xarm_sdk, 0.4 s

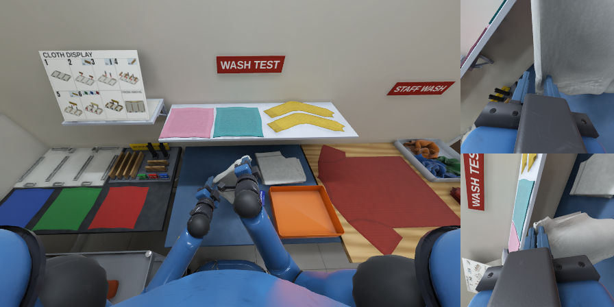R 480 -64 1194, 93 -8 -36, -36 -46 -81, 7. L 465 78 1054, 93 -14 -33, -35 -57 -74, 33. Base. Head 0 50. Camera 108 0 1688, 64 0 -77, 0 -100 0
right.set_servo_cartesian([480.2, -63.9, 1194.1, -114.1, -26.8, -83.3])
right.set_gripper_position(61)
left.set_servo_cartesian([464.9, 77.6, 1053.6, -114.0, -35.5, -83.8])
left.set_gripper_position(296)
base.move(0.0, 0.0, 0.0)
head.move(0.0, 49.9)

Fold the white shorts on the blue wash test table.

right.set_servo_cartesian([479.8, -63.8, 1194.7, -113.9, -26.8, -83.4])
right.set_gripper_position(59)
left.set_servo_cartesian([458.8, 83.9, 1056.9, -116.1, -36.8, -83.6])
left.set_gripper_position(450)
base.move(0.1, 0.0, 0.0)
